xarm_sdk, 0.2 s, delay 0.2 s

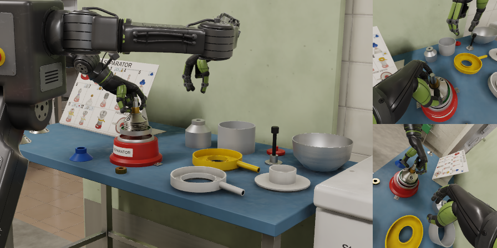R 497 -380 238, -1 0 -100, 50 87 0, 38, tips 15 20 124, 24 74 125, 6 73 125, -10 40 66, -21 39 59. L 449 -196 156, -18 -45 -88, -92 39 -1, 22, tips 16 -21 106, 17 -72 108, 7 -44 65, -10 -42 57, -21 -42 52. Base. Camera -1216 -840 524, 94 27 -22, 28 -96 1
right.set_servo_cartesian([496.6, -379.6, 237.9, -179.8, -0.3, 150.2])
right.set_gripper_position(337)
right.move_thumb(14.8, 20.3, 124.2)
right.move_index(23.6, 73.7, 125.1)
right.move_middle(5.8, 73.0, 125.0)
right.move_ring(-10.0, 40.3, 65.6)
right.move_little(-21.3, 38.9, 59.2)
left.set_servo_cartesian([448.6, -196.1, 156.0, -179.4, -28.7, -113.0])
left.set_gripper_position(196)
left.move_thumb(16.2, -21.0, 106.4)
left.move_index(16.6, -72.2, 108.0)
left.move_middle(6.6, -44.1, 65.1)
left.move_ring(-10.0, -42.4, 57.1)
left.move_little(-21.3, -41.6, 52.2)
base.move(0.0, 0.0, 0.0)

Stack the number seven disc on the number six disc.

right.set_servo_cartesian([496.6, -379.4, 238.0, -179.8, -0.3, 150.2])
right.set_gripper_position(340)
right.move_thumb(15.4, 19.7, 123.6)
right.move_index(23.6, 73.8, 125.1)
right.move_middle(5.7, 73.2, 125.0)
right.move_ring(-10.1, 40.5, 65.7)
right.move_little(-21.0, 38.9, 59.2)
left.set_servo_cartesian([449.4, -189.8, 207.4, -179.4, -28.7, -113.0])
left.set_gripper_position(240)
left.move_thumb(16.0, -17.5, 106.5)
left.move_index(16.3, -76.7, 108.1)
left.move_middle(6.6, -43.3, 73.8)
left.move_ring(-9.9, -40.8, 63.9)
left.move_little(-21.3, -38.1, 57.1)
